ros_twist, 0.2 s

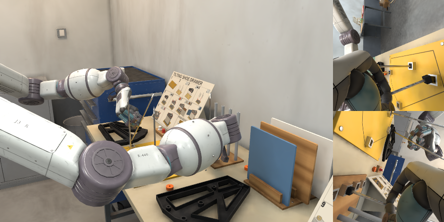R 940 -52 121, 72 61 -33, -65 76 0, 0, tips 24 47 133, 28 66 136, 9 54 82. L 710 127 124, 56 -44 -70, 64 76 3, 0, tips 24 -47 133, 28 -66 136, 9 -56 78. Base. Camera 330 -981 547, 40 87 -30, 91 -42 -1

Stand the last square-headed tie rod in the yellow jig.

right_twist: {linear: {x: 0.000, y: 0.000, z: 0.000}, angular: {x: 0.00, y: 0.00, z: 0.00}}
right_gripper: {position: 0.000}
right_thumb: {thumb_x: 0.000, thumb_y: 0.000, thumb_z: 0.000}
right_index: {index_x: 0.000, index_y: 0.000, index_z: 0.000}
right_middle: {middle_x: 0.000, middle_y: 0.001, middle_z: -0.009}
left_twist: {linear: {x: 0.000, y: 0.000, z: 0.000}, angular: {x: 0.00, y: 0.00, z: 0.00}}
left_gripper: {position: 0.000}
left_thumb: {thumb_x: 0.000, thumb_y: 0.000, thumb_z: 0.000}
left_index: {index_x: 0.000, index_y: 0.000, index_z: 0.000}
left_middle: {middle_x: 0.000, middle_y: 0.000, middle_z: 0.000}
cmd_vel: {linear: {x: 0.000, y: 0.000}, angular: {z: 0.00}}
